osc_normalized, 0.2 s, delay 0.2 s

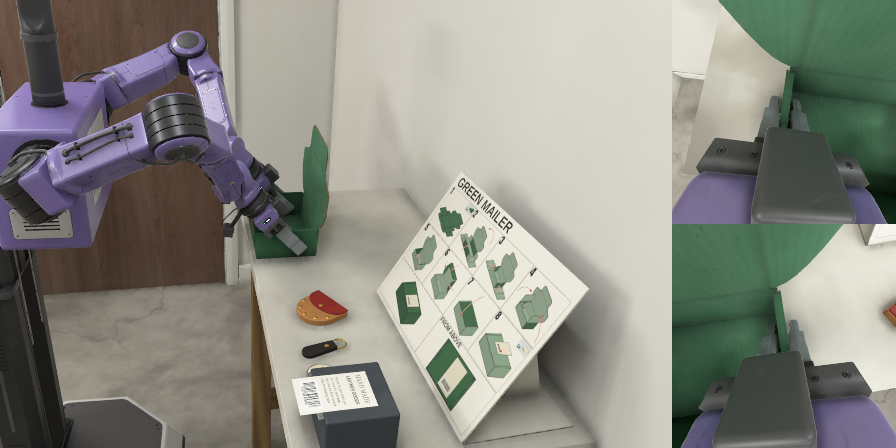R 544 -84 909, 69 -7 -72, 3 -99 13, 17. L 539 120 911, 69 11 -72, 4 -99 -12, 17. Base. Camera 382 -1321 1606, 17 87 -46, 98 -17 6

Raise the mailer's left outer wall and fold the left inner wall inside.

[0.000, 0.000, 0.000, 0.000, 0.000, 0.000, 0.67, 0.001, 0.000, -0.012, -0.007, -0.011, -0.009, 0.32, 0.000, 0.000, 0.000]
